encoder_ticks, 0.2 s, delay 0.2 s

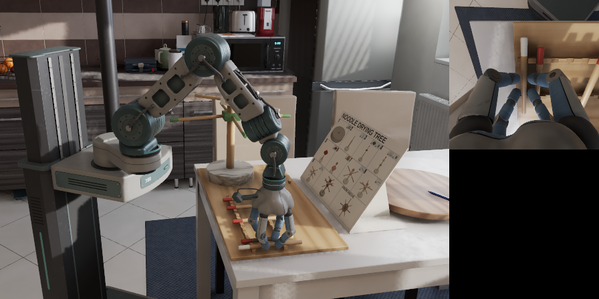R joints 32 -39 39 111 0 31 -70, 553 -39 795, 0 0 -100, 21 98 0, 28, tips 0 -24 157, 23 0 157, 0 23 158, -23 0 158. Torso joints 582. Base. Camera 816 -1087 1439, -34 88 -34, 93 36 1
2408,1601,2489,3311,2048,2399,1251,28,0,-24,157,23,0,157,0,23,158,-23,0,158,582,0,0,2048

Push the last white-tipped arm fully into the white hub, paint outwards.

2407,1602,2506,3309,2049,2383,1250,28,0,-23,157,23,0,158,0,23,158,-23,0,158,582,0,0,2048
